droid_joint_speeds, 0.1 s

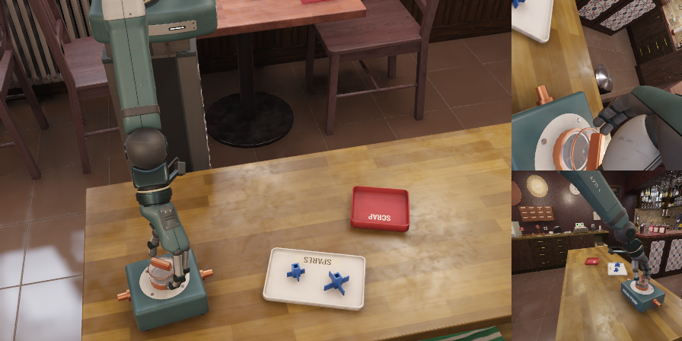R joints -6 62 78 7 -33, 731 59 904, 5 -33 -94, 84 52 -13, 68, tips 16 4 124, 20 89 126, 4 86 126. Torso joints 760. Camera 1498 204 1813, -75 4 -66, 9 100 -4

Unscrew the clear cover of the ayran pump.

[-0.09, -0.03, -0.05, 0.02, 0.05, 0.19, 0.002, 0.020, -0.001, 0.001, -0.013, -0.012, 0.000, 0.000, 0.000, 0.000]
